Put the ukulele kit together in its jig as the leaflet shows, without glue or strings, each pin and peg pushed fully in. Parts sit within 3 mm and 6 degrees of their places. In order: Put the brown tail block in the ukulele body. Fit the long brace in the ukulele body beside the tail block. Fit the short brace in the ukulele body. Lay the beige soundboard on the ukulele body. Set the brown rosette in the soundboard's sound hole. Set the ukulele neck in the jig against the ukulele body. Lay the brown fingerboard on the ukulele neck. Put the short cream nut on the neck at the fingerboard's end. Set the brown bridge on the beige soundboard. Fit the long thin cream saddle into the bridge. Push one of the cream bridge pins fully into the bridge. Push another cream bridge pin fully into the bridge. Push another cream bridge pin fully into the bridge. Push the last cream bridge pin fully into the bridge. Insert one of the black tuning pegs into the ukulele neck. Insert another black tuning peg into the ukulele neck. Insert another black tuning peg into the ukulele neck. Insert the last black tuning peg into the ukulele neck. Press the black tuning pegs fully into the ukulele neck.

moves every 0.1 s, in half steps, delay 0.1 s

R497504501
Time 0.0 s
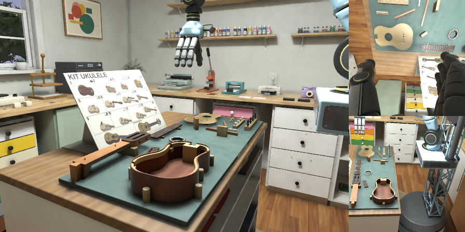C513 R520500537500600500454500411152t500408676i530590678m500590678r470590678e603384481

Ri500503499r500503499
Ri500513494r500513494
Ri500520490r500520490
Ri500528482r500528482
Ri500522485r500522485
Ri500515489r500515489
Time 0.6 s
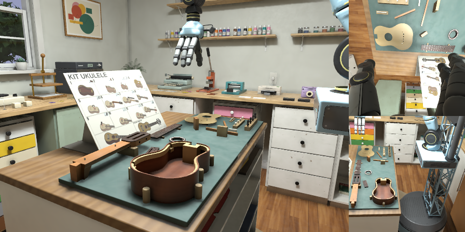C513 R520500537500600500454500411152t500408676i530609669m500590678r470609669e603384481

Ri500508494r500508494
hold
hold
R498508499500504500500t500504500m500497500
R499518493500508500500t500507500m500493500
R499526488498512499500t500510500m500490500
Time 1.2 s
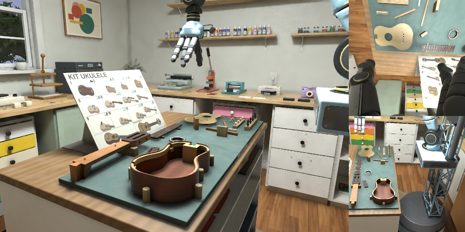C513 R520501537500600500453500412152t500408676i530624658m500590678r470624658e603384481

R498530486498514499500t500511500m500489500
R500536482499518502500t500510499m500490499
R502540479499520502500t500508499m500490499
R501542476499522502500t500507499m500490499
R500544478497522501500t500506500m500489500
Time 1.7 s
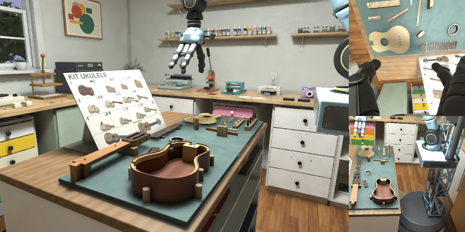C513 R521508533499600499441499419127t500423676i530623658m500573678r470623658e601384480

R500546478497522501500t500507500m500489500
R500544478499522502500t500507500m500488500
R501544476499522502500t500508500m500488500
R501544476499522502500t500509500m500488500
R501546476499524502500t500509500m500488498
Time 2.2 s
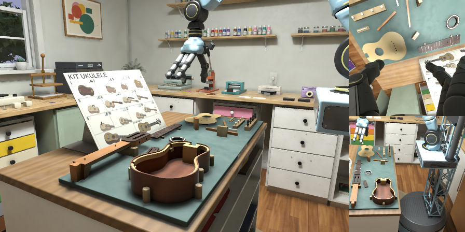C513 R521519526498600498426497433101t500432676i530623658m500556678r470623658e599385479

R500544478499524502500t500509500m500488492
R500544478499522502500t500509500m500488487
R501544476499522502500t500509500m500489485
R501546476499522502500t500509500m500490490
R501546476499522502500t500510497m500490495
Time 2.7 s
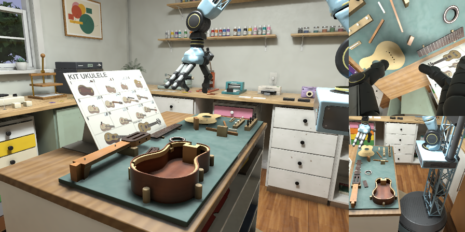C513 R522530520496600498414496449070t500444676i530623658m500537666r470623658e595386479

R500544478499522502500t500511491m500490498
R502544479499522502500t500512487m500494499
R502542479499520502500t500511484m500494499
R500542478499518502500t500510489m500496500
R500540482499518502500t500509494
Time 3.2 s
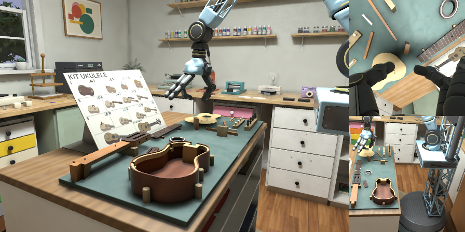C513 R523541514495600498406494467041t500461664i530623658m500525660r470623658e591388479

R501538485499516502500t500507498m500498500
R499532488499512502500t500506500
R498528490500510500500t500505501
R499526493500508500500
R498526495t500504499i500499500m500493497r500499500
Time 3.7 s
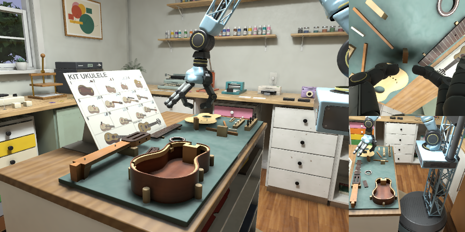C513 R524549510493600498402493480027t500471658i530623658m500522660r470623658e586390479

R498522499t500501500i500501499m500499500r500501499
R497518501
Rt500505498i500502498m500495498r500502498
R499506502t500502500i500504496m500502501r500504496
Ri500504496r500504496
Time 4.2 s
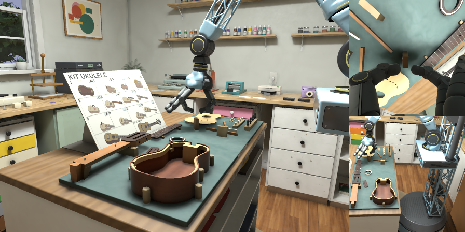C513 R524553509493600499402493482021t500474658i530621660m500519659r470621660e584392480

Rt500500501
Ri500503497r500503497
Ri500503497m500501500r500503497
hold
R495504502i500503497r500503497
hold
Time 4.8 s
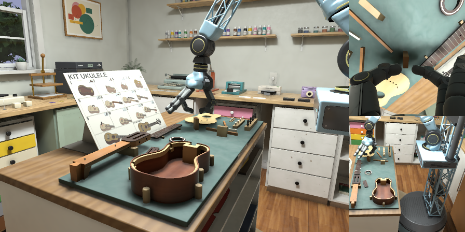C513 R524554509493600499402493482022t500476658i530620661m500521660r470620661e584392480

R496506503i500503497r500503497
Ri500503497r500503497
Ri500503497r500503497
R497506501i500503497r500503497
R498516499500502500500
R500530500
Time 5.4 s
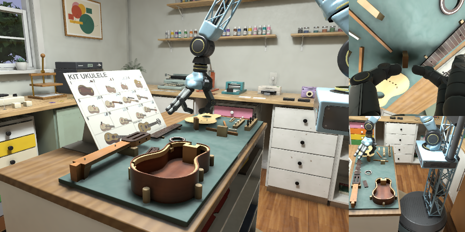C513 R523554509493600499402493482022t500476658i530617664m500521660r470617664e583392481

R500536500500502500500
R499532502i500506495r500506495
hold
R497508501
Ri500505496r500505496
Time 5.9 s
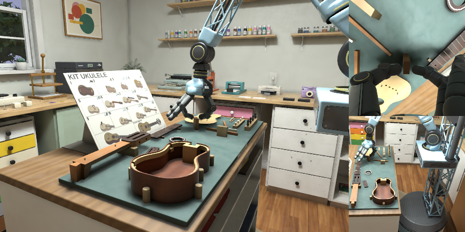C513 R524560509493600499402493483022t500476658i530617664m500521660r470617664e580395483

R497504501i500505496r500505496
Rt500502500i500506495m500498500r500506495
Rt500505500m500495500
hold
Rt500504500m500495500
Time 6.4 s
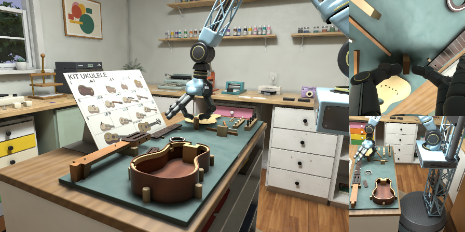C513 R524560509493600499402493483019t500477658i530623658m500520660r470623658e580395483

Rt500504500m500495500
Rm500495500
Rt500499499m500498499
Rt500501498i500498502m500496497r500498502
Rt500503497i500493506m500493495r500493506
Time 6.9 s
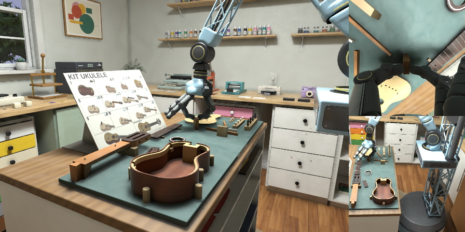C513 R524560509493600499402493483011t500481658i530624657m500515661r470624657e580395483

Ri500492507m500494496r500492507
R497496501t500505498i500491507m500494498r500491507
R497472501t500503499i500492506m500497500r500492506
R496444496t500503499m500496499
R492418471500494500500t500504499i500493505m500494498r500493504
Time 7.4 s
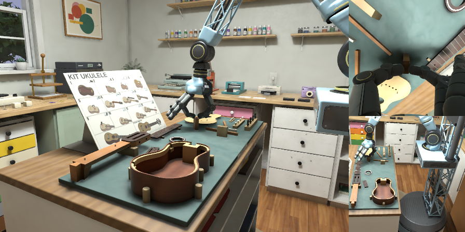C513 R524558509493600499402493483008t500482657i530614666m500513659r470614666e581394482

R483414440501488498500t500505498i500493504m500493497r500493504
R474438406501482498500i500494504r500493505
R466470382499478497500i500495503r500492505
R464492372498474499500i500494503
R462500371498474499500i500496502m500492496r500499500
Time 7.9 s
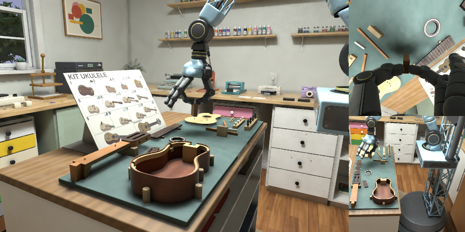C513 R520541491493600499404493472008t500482658i530606671m500513660r470605672e590385468

R464502367498474499500i500497502r500499500
R463504369498474499500i500496502r500499500
R463504369499474502500i500497501r500496502
R463502369499474502500i500499500r500496502
R463502369498474499500i500498500r500496502
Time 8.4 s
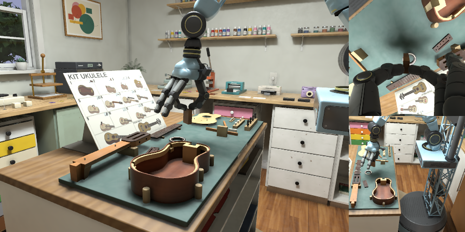C513 R511541458494600498413494450008t500482658i530599675m500513660r470600674e585384457

R463504369498474499500i500497501
R465504370498474499500
R465502370497474501500
R463502369497474501500
R463504369498476499500
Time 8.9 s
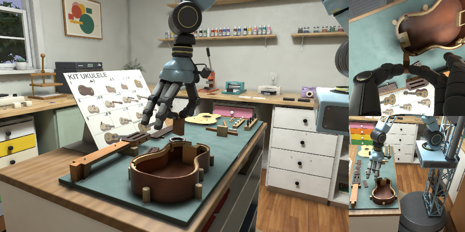C513 R503540424495600496427494432008t500482658i530596676m500513660r470596676e577387446

R464502367500476500500
R465504370499474502500
R465508370497474501500
R466518377498476499500
R470538395500480500500
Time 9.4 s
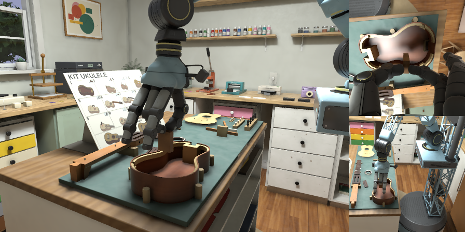C513 R495541390496600495444494417008t500482658i530596676m500513660r470596676e566393435

R477556421499484502500
R487562460
R495554488
R498530504
hold
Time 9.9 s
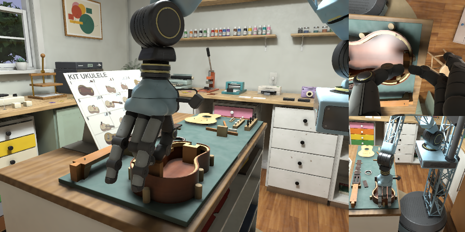C513 R491553372497600495454494411008t500482658i530596676m500513660r470596676e554403426

R498502504
hold
R497502501
R494502499501500498500
R489504495504500497500
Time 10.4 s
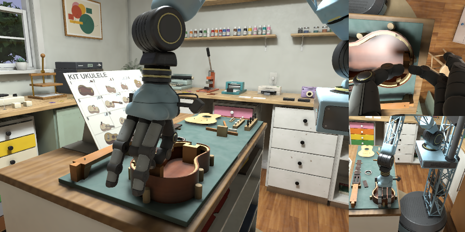C513 R491554373497600494454493411008t500482658i530596676m500513660r470596676e554403426

R488508494
R490508493
R495508497
R496508498
R498508499
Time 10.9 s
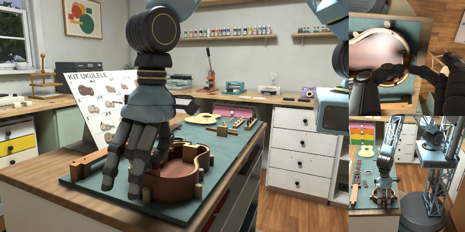C513 R489555371498600496454495411008t500482658i530596676m500513660r470596676e552405424

R500508500
R499508502
R499508502
R499508502
R497508501
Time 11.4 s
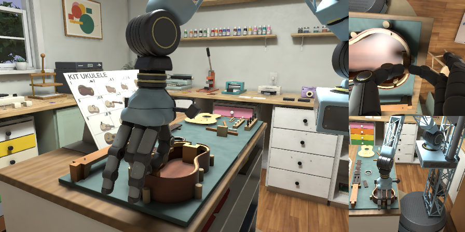C513 R489556371498600496454495411008t500482658i530596676m500513660r470596676e552405424

hold
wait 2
Rt500503499m500496498
Rt500501500m500499500
Rt500499500m500501500
hold
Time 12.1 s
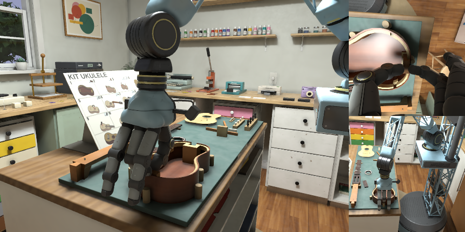C513 R489557371498600496454495411008t500482658i530596676m500513660r470596676e551406423

Rt500498500m500502500
Rt500498500m500502500
Rt500497500m500504500
Rt500498500m500503500
Ri500502499r500502499
Ri500515492m500502500r500515492
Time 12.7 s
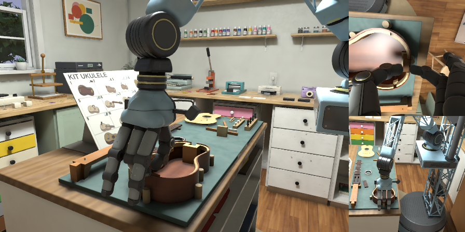C513 R489557371498600496454495411014t500479658i530596676m500517660r470596676e551406423

Ri500520489r500517490
Ri500520488r500516490
Ri500514489r500512491
Rr500512490
Rt500501500i500505496
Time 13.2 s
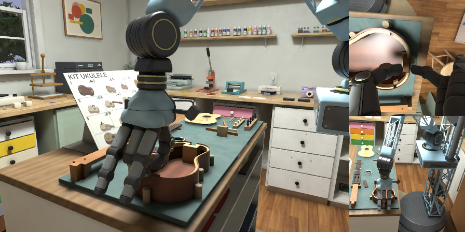C513 R489557371498600496454495411016t500479658i530618663m500518660r470615665e551406423

R503498515t500501500i500503497r500506495
R517486542t500501500i500503497
R529478575500502500500t500499500i500505496r500502499
R542484602498504499500t500499500i500509492
R549496619498504499500
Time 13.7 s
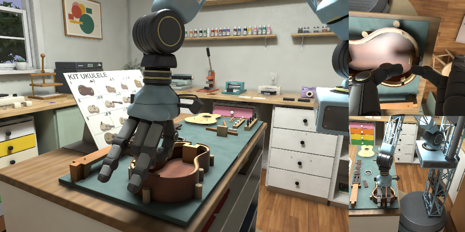C513 R492554379497600496453495412016t500479658i530617664m500519660r470625657e555402428

R552502627498504499500i500505496
R552502627500504500500i500503497
R553504625500504500500
R553504625500504500500i500501499
R550502626500504500500
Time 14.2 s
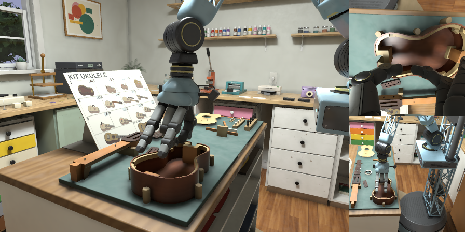C513 R505553410496600495451494413016t500479658i530624657m500519660r470624658e567393445

R550502626501504498500
R550504626501504498500
R551504625500504500500
R552502623500504500500e567474536
R550502622e561474517
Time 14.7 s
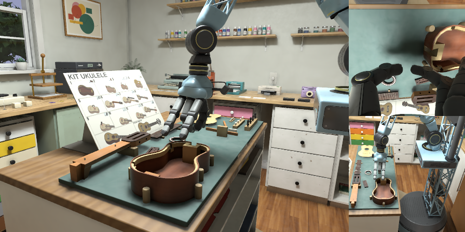C513 R519553442496600494448493415016t500479658i530625657m500519660r470623658e579388461

R550504622501504498500e554474500
R549504624500504500500e550476498
R549502624500504500500e553482515
R549504624500504500500e554486532
R552510623501504498500e553492541
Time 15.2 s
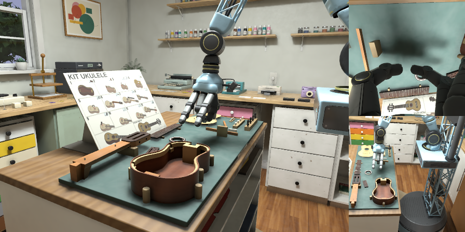C513 R532553473495600493445491417016t500479658i530625657m500519660r470623658e588386469

R549522617501504498500e542500546
R541546597e521514551
R527562570500502500500e500522549
R514564534e487522534
R502550510e488512514
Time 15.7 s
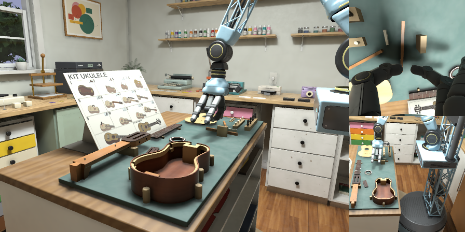C513 R543561500495600492443491418016t500479658i530625657m500519660r470623658e591391486

R498530499e499500497
Re511490488
hold
R497502501
R497508501
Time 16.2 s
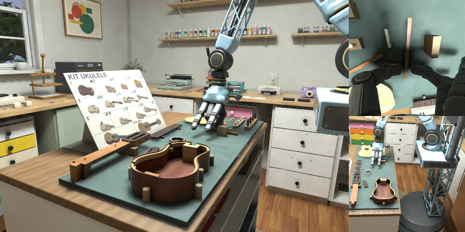C513 R543567501495600493443491418016t500479658i530625657m500519660r470623658e587395489

R497520501
R497528501
R496522500
hold
hold
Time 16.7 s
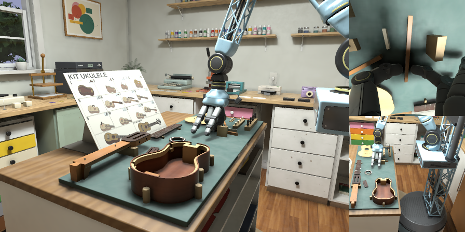C513 R543571501495600493443491418016t500479657i530625657m500519660r470623658e585397491

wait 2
Rt500500501m500499500
Rt500504501m500496500
Rm500495500
Rt500505500m500495500
Rt500504500m500495500
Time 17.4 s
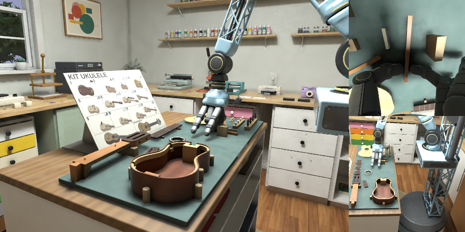C513 R543571501495600493443491418011t500481658i530625657m500516660r470623658e584397491

Rt500504500m500495500
Rm500495500
Rt500500499i500499501m500498498r500501499
Rt500501498i500495504m500495496r500498502
Rt500503497i500493506m500493495r500493506
Ri500493506r500490508
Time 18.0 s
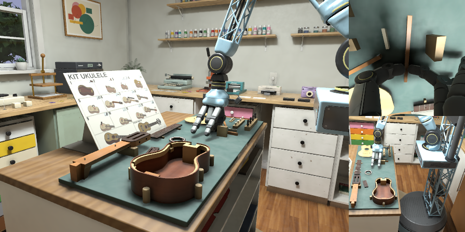C513 R543571501495600493443491418004t500484658i530624658m500512660r470623659e584397491

R499482502t500504498i500492506m500493497r500490508
R497454501i500492506r500492506
R488424483i500492506r500494504
R477412457i500492505
R459426426498498499500i500492505
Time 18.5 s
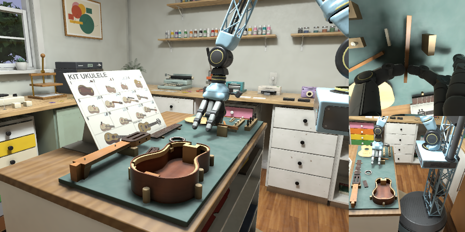C513 R543562500494600493443491418003t500484657i530612667m500511659r470610669e590391486

R446454399498496499500i500493504r500496502
R438482383i500493504r500495503
R436496378498496499500
R436500378498496499500i500495503r500495503
R436500378498494499500
